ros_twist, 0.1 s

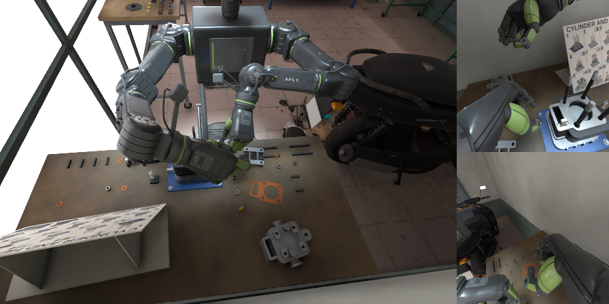R 585 -43 1073, -49 55 -67, 73 69 3, 12, tips 18 28 106, 17 66 108, 6 44 74, -10 40 66, -22 39 60. L 482 -65 958, 7 -46 -88, -99 -12 -2, 14, tips 15 -26 124, 15 -67 126, 7 -44 74, -10 -40 66, -21 -39 59. Base. Camera 856 -108 1498, -55 9 -83, 11 99 3

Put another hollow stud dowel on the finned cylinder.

right_twist: {linear: {x: -0.001, y: 0.004, z: 0.001}, angular: {x: 0.00, y: 0.00, z: 0.00}}
right_gripper: {position: 0.011}
right_thumb: {thumb_x: 0.000, thumb_y: 0.000, thumb_z: 0.000}
right_index: {index_x: 0.000, index_y: 0.000, index_z: 0.000}
right_middle: {middle_x: 0.000, middle_y: 0.000, middle_z: 0.000}
right_ring: {ring_x: 0.000, ring_y: 0.000, ring_z: 0.000}
right_little: {little_x: 0.000, little_y: 0.000, little_z: 0.000}
left_twist: {linear: {x: 0.055, y: 0.099, z: -0.197}, angular: {x: -0.24, y: 0.03, z: -0.23}}
left_gripper: {position: 0.015}
left_thumb: {thumb_x: 0.000, thumb_y: 0.000, thumb_z: 0.000}
left_index: {index_x: 0.000, index_y: 0.000, index_z: 0.000}
left_middle: {middle_x: 0.000, middle_y: 0.000, middle_z: 0.000}
left_ring: {ring_x: 0.000, ring_y: 0.000, ring_z: 0.000}
left_little: {little_x: 0.000, little_y: 0.000, little_z: 0.000}
cmd_vel: {linear: {x: 0.000, y: 0.000}, angular: {z: 0.00}}
